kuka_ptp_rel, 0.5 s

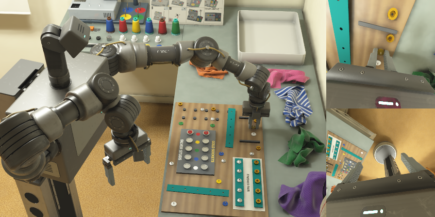R joints 153 31 -112 123 -72 51 -150, 372 -212 456, 0 0 -100, -50 -86 0, 110. L joints 86 38 -126 44 -59 24 28, 601 531 24, 0 0 -100, 97 24 0, 19. Torso joints 752. Base. Camera 790 -994 1452, -28 70 -66, 94 35 -3

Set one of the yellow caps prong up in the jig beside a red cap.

R: PTP_REL {A1 -0.08, A2 -0.05, A3 -0.05, A4 -0.08, A5 0.00, A6 -0.06, A7 -0.07}
L: PTP_REL {A1 7.97, A2 10.41, A3 5.88, A4 28.67, A5 -5.68, A6 -13.52, A7 12.34}
L: GRIP(16.0)
